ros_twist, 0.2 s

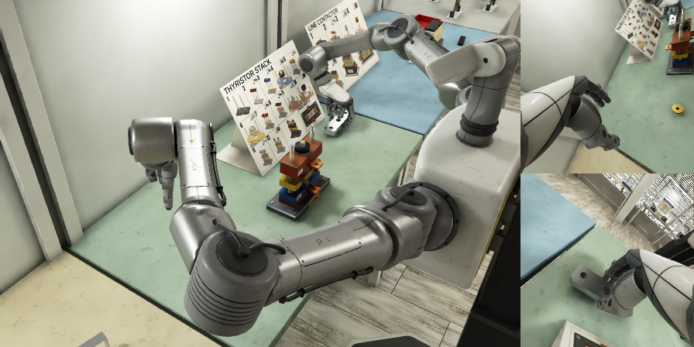R 578 -492 33, 0 0 -100, -100 -5 0, 33, tips 14 26 134, 25 75 135, 7 75 136, -11 46 60. L 566 337 285, 0 0 -100, -76 65 0, 69, tips 12 -8 134, 26 -93 136, 7 -93 135, -11 -44 71. Base. Camera -81 903 987, 46 -64 -62, -81 -58 0

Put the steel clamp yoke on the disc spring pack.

right_twist: {linear: {x: -0.018, y: 0.067, z: 0.142}, angular: {x: 0.01, y: 0.00, z: 0.52}}
right_gripper: {position: 0.019}
right_thumb: {thumb_x: 0.000, thumb_y: 0.000, thumb_z: 0.000}
right_index: {index_x: 0.000, index_y: 0.000, index_z: 0.000}
right_middle: {middle_x: 0.000, middle_y: 0.000, middle_z: 0.000}
right_ring: {ring_x: 0.000, ring_y: 0.000, ring_z: 0.000}
left_twist: {linear: {x: -0.002, y: 0.000, z: 0.001}, angular: {x: 0.00, y: 0.00, z: 0.00}}
left_gripper: {position: 0.069}
left_thumb: {thumb_x: 0.000, thumb_y: 0.000, thumb_z: 0.000}
left_index: {index_x: 0.000, index_y: 0.000, index_z: 0.000}
left_middle: {middle_x: 0.000, middle_y: 0.000, middle_z: 0.000}
left_ring: {ring_x: 0.000, ring_y: 0.000, ring_z: 0.000}
cmd_vel: {linear: {x: 0.000, y: 0.000}, angular: {z: 0.00}}
